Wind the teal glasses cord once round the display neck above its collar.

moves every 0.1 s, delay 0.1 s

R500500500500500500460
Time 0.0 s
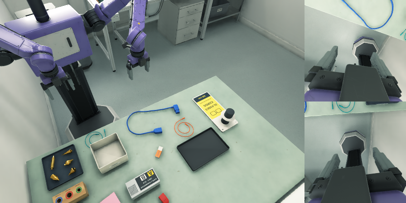C552 R391670396500600500421500439094e322567401 L482672432500600500421500439094e477595513

R505503498500501500460e505502495
R513507495500503500460e513506488
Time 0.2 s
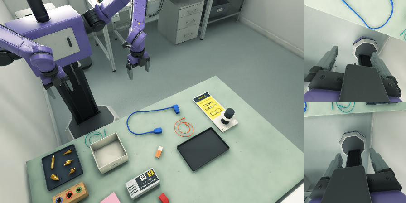C552 R391670396500600500420500439053e322568401 L482672432500600500421500439094e477595513

R526514489500506500462e528511483 L500500500
R539523483500509500500e545515483
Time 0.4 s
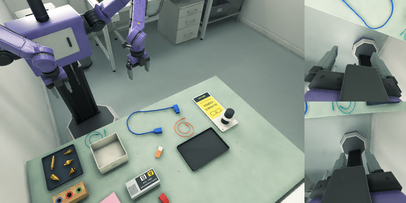C552 R393671396500600500420500441040e323568400 L482672432500600500421500439094e477595513

R550532479500511500500
R556538477500511500500
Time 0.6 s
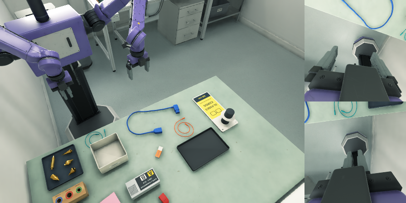C552 R399675393500600500417500445015e329570397 L482672432500600500421500439094e477595513

R557544477500511499500
R555548477500510499500
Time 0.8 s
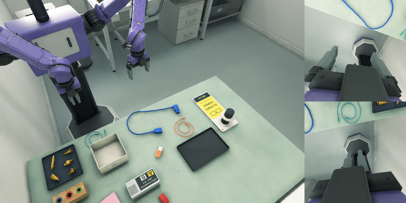C552 R408681389499600500413499450015e339574394 L482672432500600500421500439094e477595513

R550553479499510499500
R545557480499509499500e552548490
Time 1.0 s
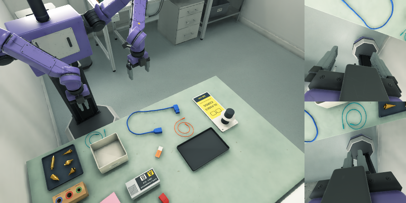C552 R417689385499600501410500455015e350580392 L482672432500600500421500439094e477595513

R539561484499507499500e546551491
R532563487499506499500e539552491
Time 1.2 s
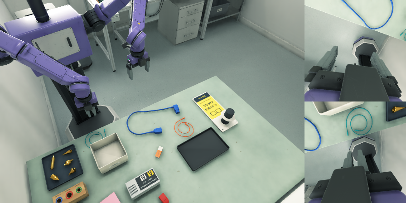C552 R426701382499600501408499461015e363592390 L482672432500600500421500439094e477595513

R523560491499504499500
R515553494499504499500
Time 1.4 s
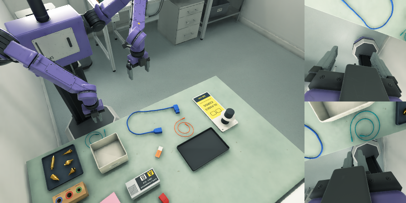C552 R429708380499600501407499463015e366596389 L482672432500600500421500439094e477595513

R508542496
R504530498
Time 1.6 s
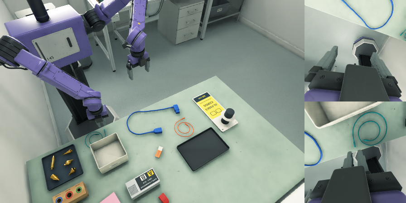C552 R432717379499600500406499465015e371603388 L482672432500600500421500439094e477595513

R501519499
hold
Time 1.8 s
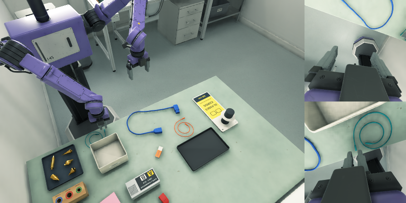C552 R432723379499600500406499466015e374609388 L482672432500600500421500439094e477595513

R500504500500500499500
hold
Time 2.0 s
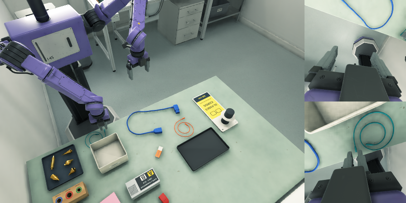C552 R432724379499600500406499466015e374609388 L482672432500600500421500439094e477595513

hold
R499501500
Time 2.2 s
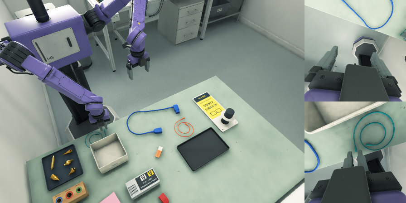C552 R432724379500600500406500466015e374609388 L482672432500600500421500439094e477595513

R498508501
R497516501
R497520502
